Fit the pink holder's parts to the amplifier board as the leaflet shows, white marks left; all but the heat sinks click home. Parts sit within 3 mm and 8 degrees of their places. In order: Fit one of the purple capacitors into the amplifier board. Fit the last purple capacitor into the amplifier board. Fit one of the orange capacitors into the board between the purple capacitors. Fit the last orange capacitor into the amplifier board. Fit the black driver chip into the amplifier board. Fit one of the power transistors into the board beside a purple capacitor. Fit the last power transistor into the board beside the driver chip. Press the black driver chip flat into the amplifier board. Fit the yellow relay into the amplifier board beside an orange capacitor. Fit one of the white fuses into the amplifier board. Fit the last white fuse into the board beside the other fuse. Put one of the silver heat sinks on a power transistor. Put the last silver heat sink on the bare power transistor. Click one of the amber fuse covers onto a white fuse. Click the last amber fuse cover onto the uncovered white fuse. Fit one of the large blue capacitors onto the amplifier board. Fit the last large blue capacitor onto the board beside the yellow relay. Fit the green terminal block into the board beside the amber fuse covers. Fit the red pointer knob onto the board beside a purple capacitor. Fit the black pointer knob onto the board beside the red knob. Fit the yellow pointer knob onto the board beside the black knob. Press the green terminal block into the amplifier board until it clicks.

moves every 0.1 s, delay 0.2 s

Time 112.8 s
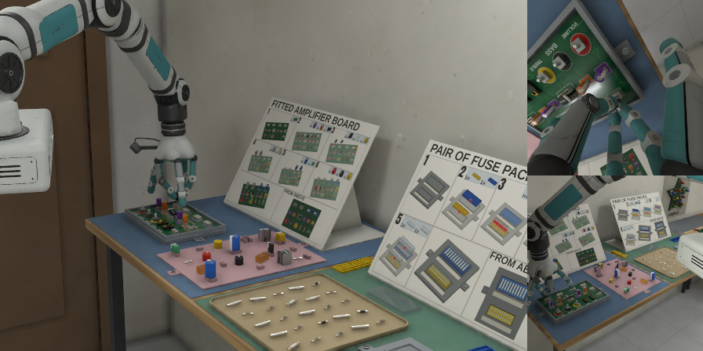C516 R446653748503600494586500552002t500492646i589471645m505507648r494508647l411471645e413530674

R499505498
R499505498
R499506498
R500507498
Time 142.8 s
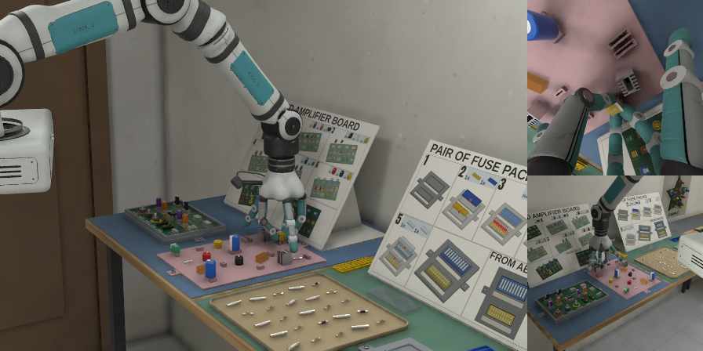C516 R509658689500600500586500551011t500486646i599468641m507511646r493511646l399467639e449526645

Ri496501502
R499496499
R499491499
R496482500i497501502r508482488
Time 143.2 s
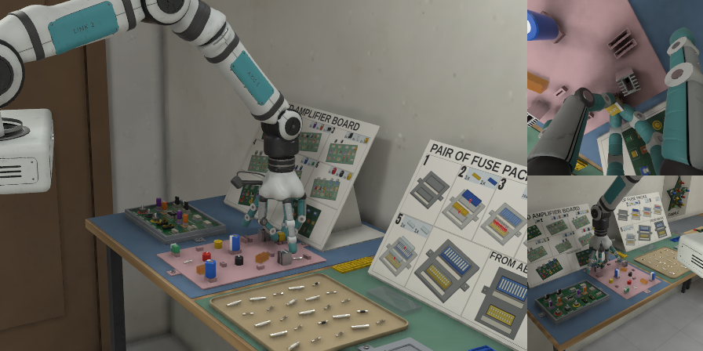C516 R509658689500600500586500551011t500485646i599468641m507511646r493511646l405469643e449526645

R491476501i496501502m492484489
R477478505
R462485511
R447492515i498501501m492483489
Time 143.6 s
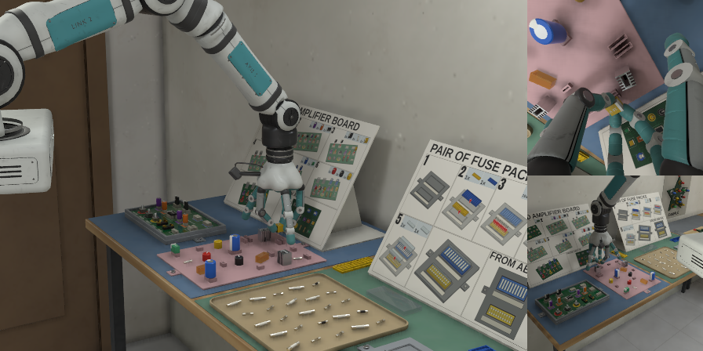C516 R508652690501600500586500551011t500485646i594469643m507511646r493511646l406470644e446520644

R438497517
R434499518
R436500518500499501500
R444502516
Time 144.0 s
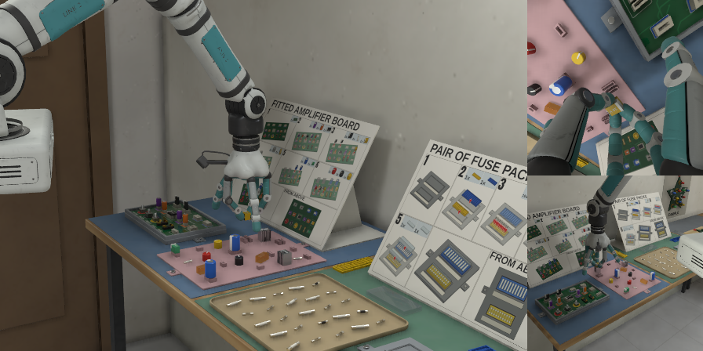C516 R487648696501600500586499551011t500485646i591470645m507511646r493511646l406470644e436510648

R455505512i499500500m493483489r507481488
R471508507
R486509503
R496507500
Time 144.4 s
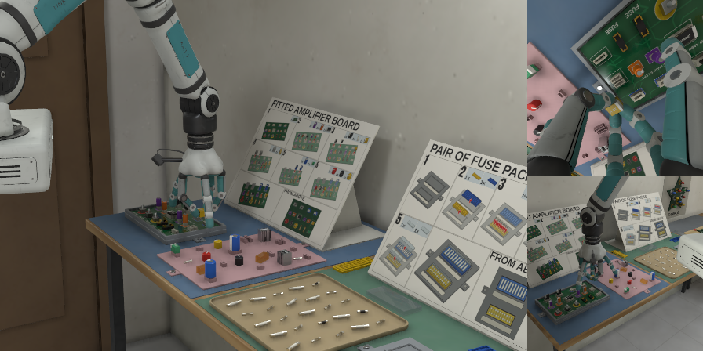C516 R463649704501600500586500552011t500485646i590471645m507511646r493511646l406470644e425505654

R499504499
hold
hold
hold
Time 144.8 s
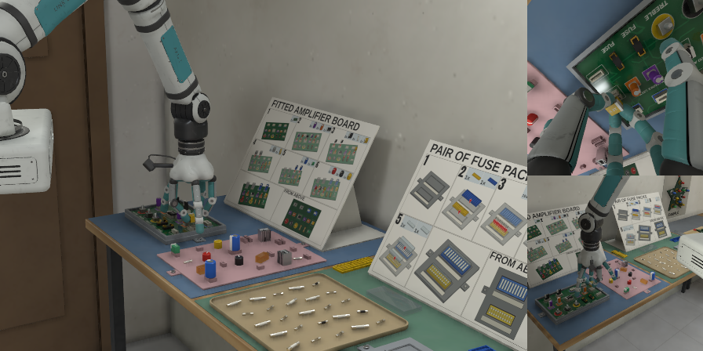C516 R459653705500600500586500552011t500485646i589471645m507511646r493511646l406470644e425507656

R499500499
R500503499501499500500
R500504499
R500504499500500500500m494483490r506481488
R499503499
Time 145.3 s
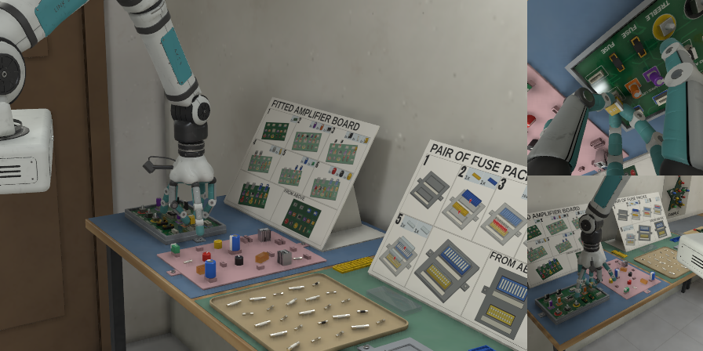C516 R459654705500600500585500552011t500485646i589471645m507511646r493511646l406470644e425508657

R499504499
R499505499
R499505498
R499505498
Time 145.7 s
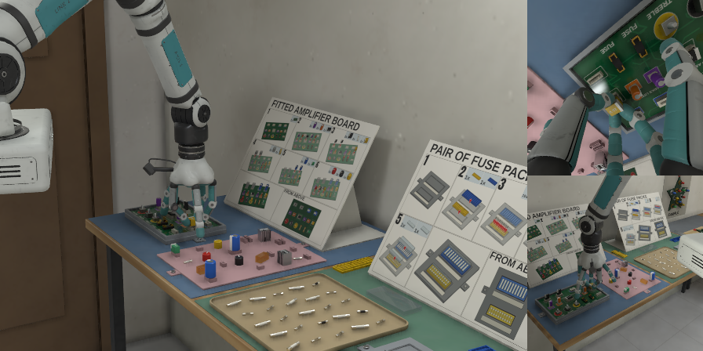C516 R459655705500600500585500552011t500485646i589471645m507511646r492511646l406470644e425509657

R499506499
R499506499
R499506499
Rm495483490r505480488
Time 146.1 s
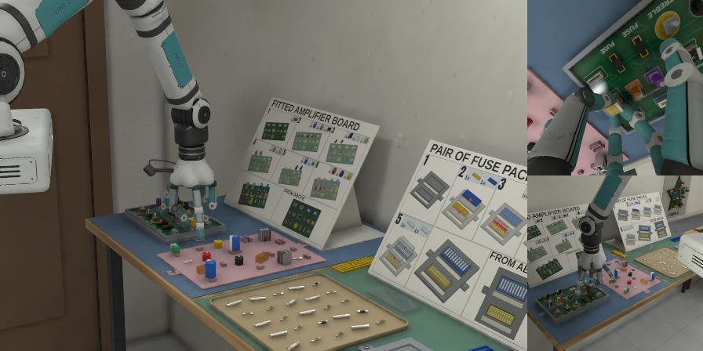C516 R459656705500600500585500552011t500485646i589471645m507511646r492511646l406470644e425509657

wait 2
R499500499t500512493m497491495r503490494
R499501498t500501500m499500500r501500500
Rt500499500m500501500r500501500
R499500498m501500500
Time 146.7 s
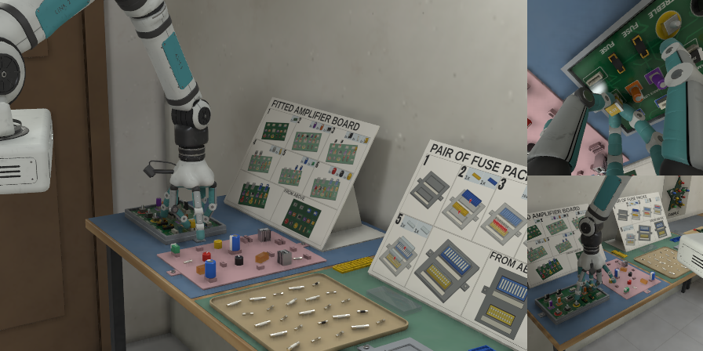C516 R459656705500600500585500552012t500485646i589471645m507511646r492511646l406470644e426510658

Rt500499499m501500499r499500499
hold
Rt500497500m503503500r497502500
R499499499t500497500r496503500
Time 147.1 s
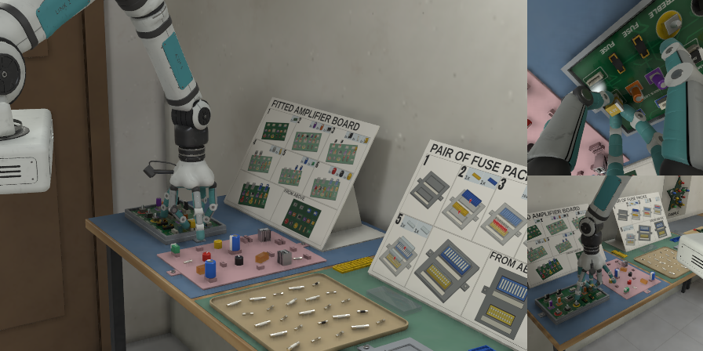C516 R459656705500600500585500552015t500483646i589471645m508513646r492513646l406470644e426510657

hold
Rt500499500i507498497r498502500l495498497
R499498499i515495491m501501500l490497493
R499494499i517494489r500501501l490497493
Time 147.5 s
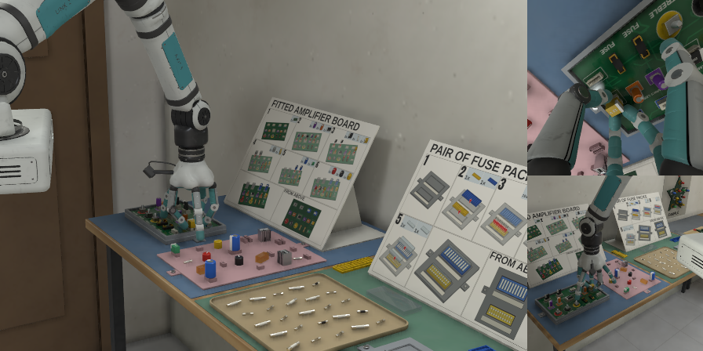C516 R459657705500600500585500552022t500480646i589471645m510515646r489515646l406470644e426510657

R499488499i515495489m501501501l490497493
R500481499i510497492l489496491
R500478499
R499480499i503499497
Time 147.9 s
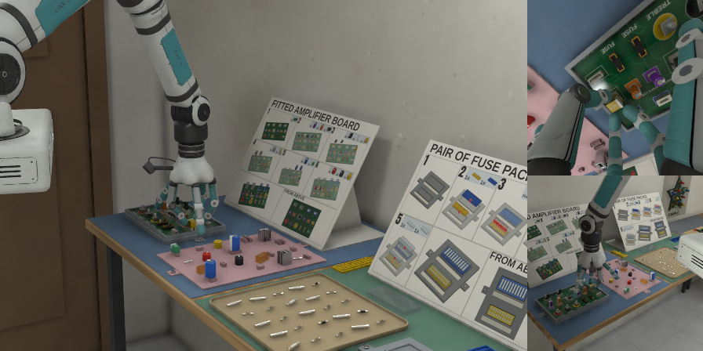C516 R459653705500600500585500552024t500480646i608465633m511516646r488516647l394466635e425508657

R499486499l496499497
R499492499
Ri501500499
hold
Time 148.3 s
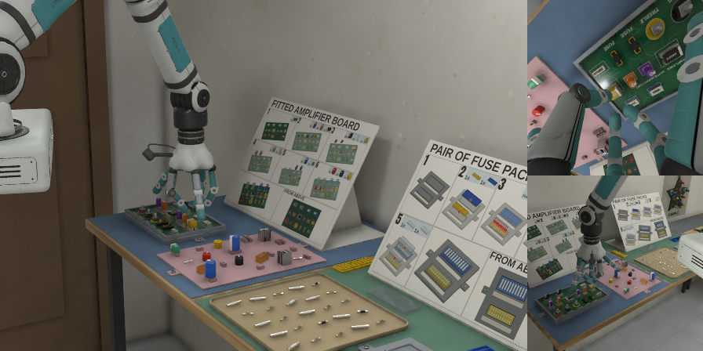C516 R459646705500600500585500552025t500480646i612463630m512517647r488516647l389464631e423503654

hold
Rt500496502m502503501r498503501
Rt500480506m512516505r488516505
Rt500455506m526534506r475535506
Rt500446502m533544501r468544501
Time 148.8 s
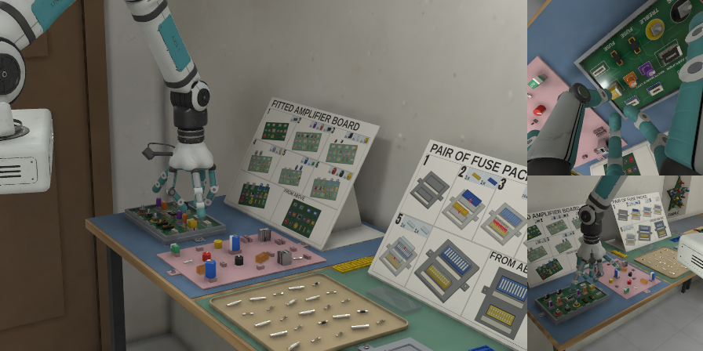C516 R459646705500600500585500552029t500477647i613463629m513518647r487518647l387463629e423502654

Rt500453495m528538497r472538497
Rm519527493r480527493
Rt500487495
Rm504506497
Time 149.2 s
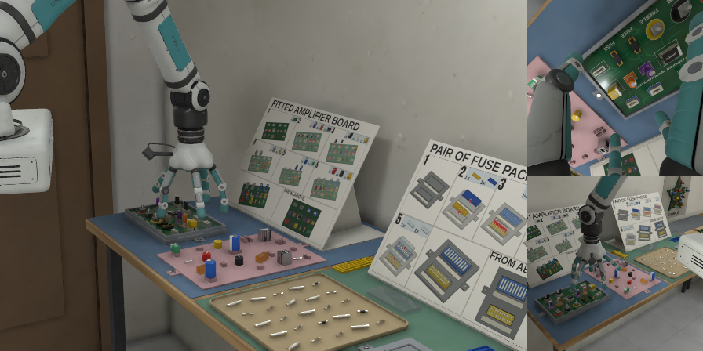C516 R459646705500600500585500552143t500418650i613463629m546564651r454563651l387463629e423502654

hold
Rt500501500r500500499
Rt500511500m498497500r502497500
Rt500513500m496494500r504494500
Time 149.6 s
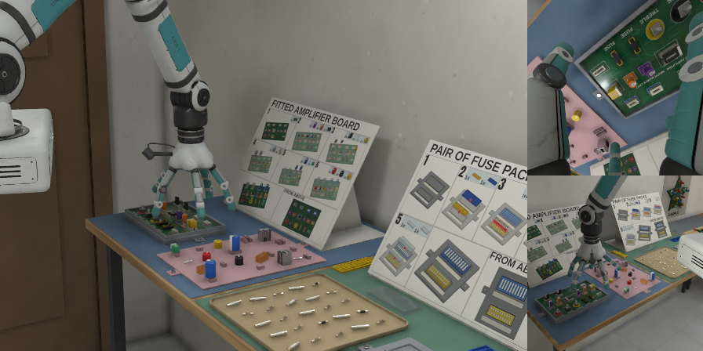C516 R459646705500600500585500552158t500410647i613463629m553573647r447573647l387463629e423502654

R500499497500498500500t500511500m494492500r506492500
R500499495500496500500t500507500m494492500r506492500
R500499493500493500500t500505500m494492500r506492500
R500499491500492500500t500504500m494492500r506492500
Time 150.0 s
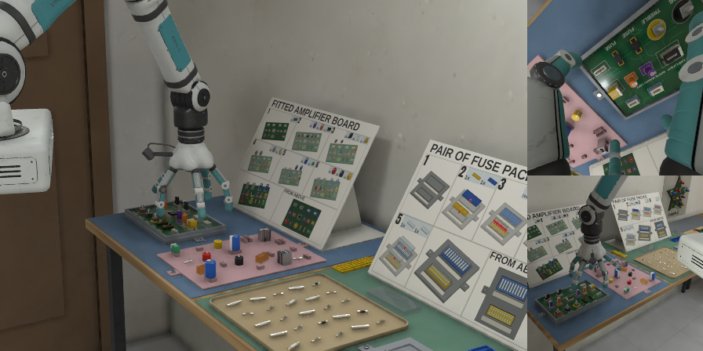C516 R459646704500600500584500554142t500424647i613463629m547565647r453565647l387463629e423502654

R500498490500491500500t500504500m494492500r507491500
R500498490500490500500t500505500m494492500r507491500
R500499489500490500500t500506500m494492500r507491500
R500500490500491500500t500507500m494491500r507491500
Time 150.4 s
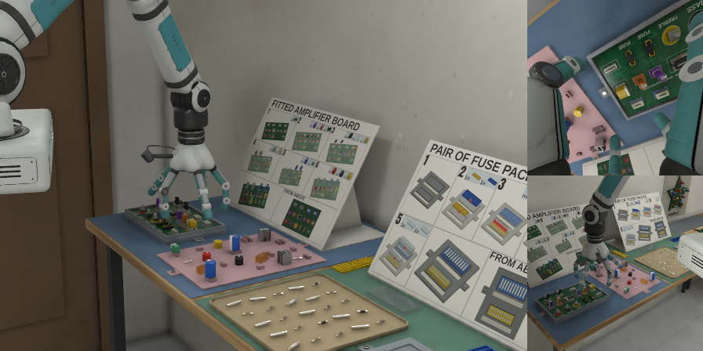C516 R459646701500600500577500564122t500430647i613463629m540555647r460555647l387463629e423501652

R500499490500491500500t500507500m494491500r507490500
R500499489500490499500t500508500m494491500r507490500
R500498489501490499500t500508500m493491500r507490500
R500499490500490500500t500508500m493491498r507490496
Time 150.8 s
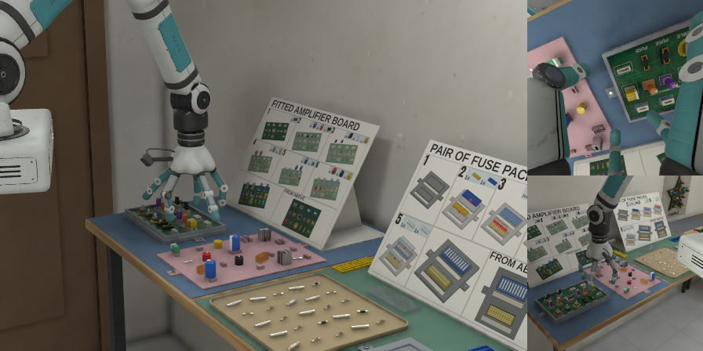C516 R460646697500600500567500575099t500438647i613463629m533545647r469544647l387463629e424500651

R500499490500491500500t500508500m493490494r507490492
R500499490500491500500t500509499m493490490r506491488
R500499489500490500500t500510498m494491488r506492489
R500499490500490500500t500511494m494492491r506492493
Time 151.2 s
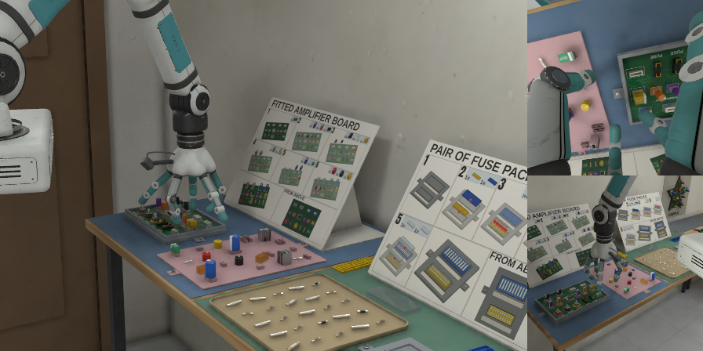C516 R460646693500600500555500583072t500448647i613463629m524533643r478531641l387463629e424498649

R500499490500491500500t500511491m494492495r506492497
R500499489500491500500t500510489m494492498r506491499
R500499489500490500500t500510491m494491499r507491500
R500499490500490500500t500510495m493491500r504495500
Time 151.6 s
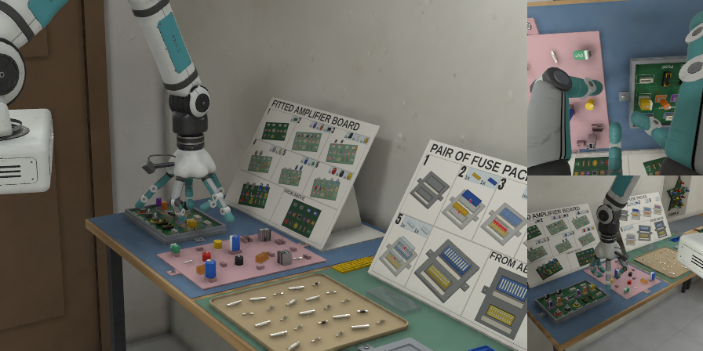C516 R460646689500600500542500591045t500463639i613463629m517523633r485521632l387463629e425497647

R500499490500490500500t500509498m497496500r503496500
R500499490500491500500t500507500m497496500r502497500
R500499490500491500500t500505500
R500499489500490500500t500506500
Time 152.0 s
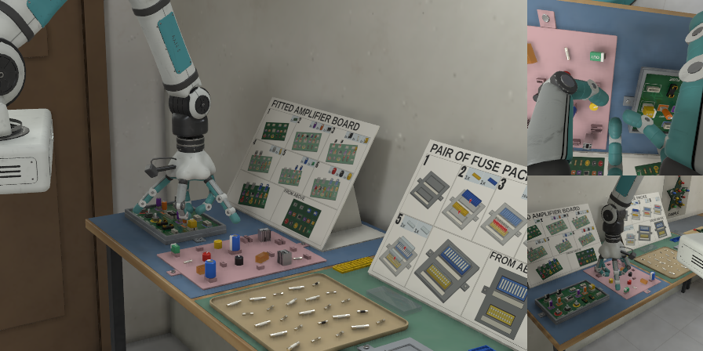C516 R460646685500600500528500596025t500474632i613463629m511515633r490514633l387463629e425496645

R500499489500490500500t500505500
R500499490500491500500t500505500
R500499490500491499500t500500499m499499499r500499499
R500499489500490499500t500503498i498501502m498497498r502497498l503501503
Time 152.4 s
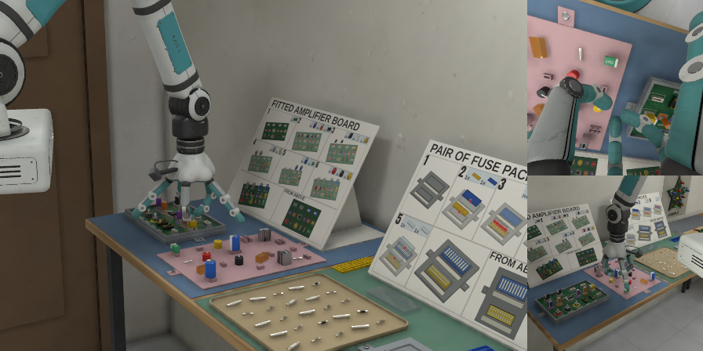C516 R460646681500600500514500599017t500481633i613463629m509513633r491513633l387463629e426495643

R500499489500490500500t500502500i501500500m500499500r500500501l500500501
R500499490500490500500t500502499i500500501m499499499r501499499l501500501
R500500490500491500500t500504498i495501504m498497498r502497498l504501503
R500501490500491500500t500501501i499500500m501501501r499501500l500500499
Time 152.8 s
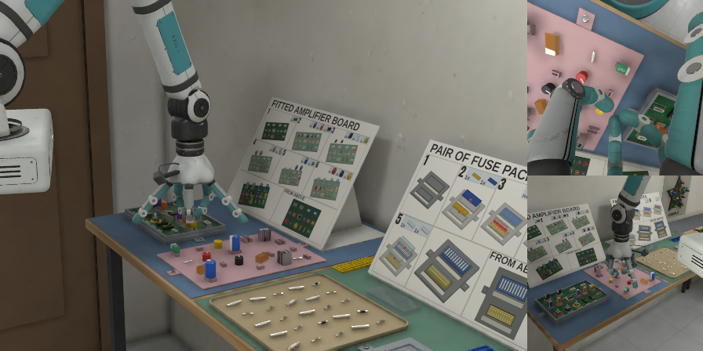C516 R461646676500600500499500600013t500484632i613464629m508511632r492511632l387463629e427494642

R500503490500490500500t500500502i502499498l496499496
R500504490500490500500i502499498l496499497
R500505489500490500500i503499497l496499496
R500506489500491500500i503499497l496499496
